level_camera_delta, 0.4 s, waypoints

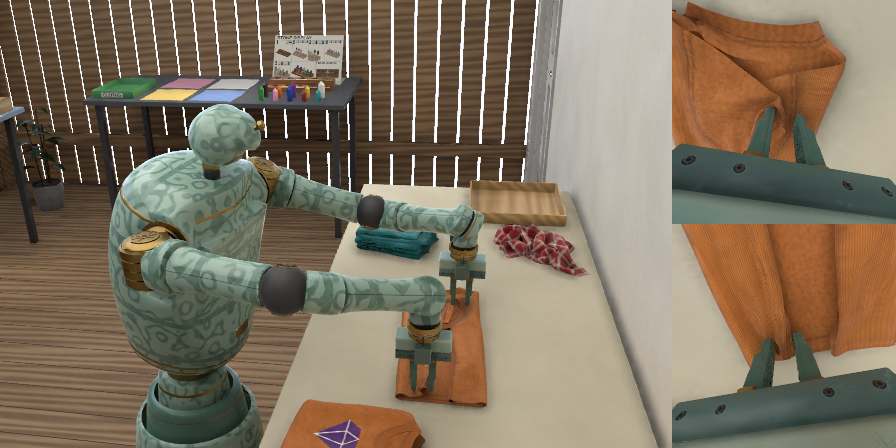R 157 893 1216, 0 100 0, 99 0 -16, 24. L 289 887 1551, -1 100 1, 99 1 -16, 24. Base. Camera 919, -1 40 92, 100 3 0

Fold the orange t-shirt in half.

R522499497500500500500 L521500497500500499500 B500500500
